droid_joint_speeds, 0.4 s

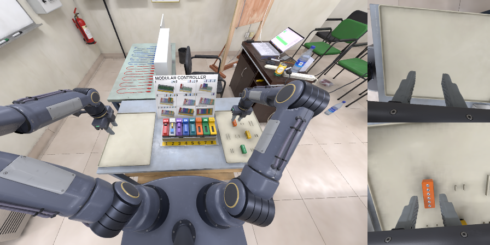R joints 16 45 -5 78 -19 51 -8, 534 -379 61, 0 0 -100, 0 -100 0, 34. L joints 47 19 37 103 -35 62 -84, 412 358 181, 0 0 -100, 100 0 0, 42. Torso joints 526. Base. Head -2 54. Camera 45 -3 729, 58 -2 -81, -4 -100 0

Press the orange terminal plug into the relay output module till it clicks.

[0.03, 0.12, -0.01, -0.01, -0.01, -0.11, 0.01, 1.00, 0.00, 0.00, 0.00, 0.00, 0.00, 0.00, 0.00, 0.61, 0.000, 0.000, 0.000, 0.000, 0.00, 0.00]
